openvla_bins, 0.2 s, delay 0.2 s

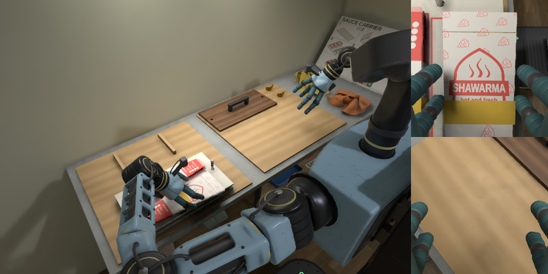R 381 -146 1090, -54 61 58, 10 -64 76, 103, tips 19 -60 131, 19 59 131, -19 60 131, -19 -60 131. L -52 173 869, 52 37 77, 57 51 -64, 74, tips 19 45 131, 19 -45 132, -19 -46 131, -19 46 131. Base. Camera 1562, -4 -77 -64

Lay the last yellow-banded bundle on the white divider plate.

128 128 128 128 128 128 236 128 128 128 128 128 128 128 128 128 128 128 128 128 128 128 128 128 128 187 128 134 128 128 123 128 128 123 129 128 134 129 128 128 128
